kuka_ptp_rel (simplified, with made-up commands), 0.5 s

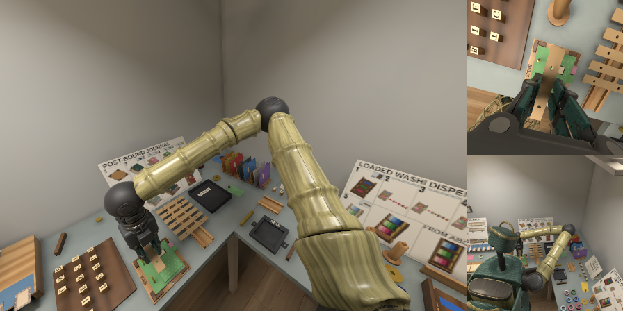R joints 113 24 72 126 -77 -71 -103, 508 55 116, 1 1 -100, 34 -94 -1, 23. Torso joints 560. Base. Head -29 30. Camera 129 -45 634, 76 -42 -50, -49 -87 0

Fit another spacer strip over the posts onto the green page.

PTP_REL {A1 -0.04, A2 0.01, A3 -0.21, A4 -0.03, A5 -0.14, A6 0.16, A7 -0.07}
GRIP(18.0)
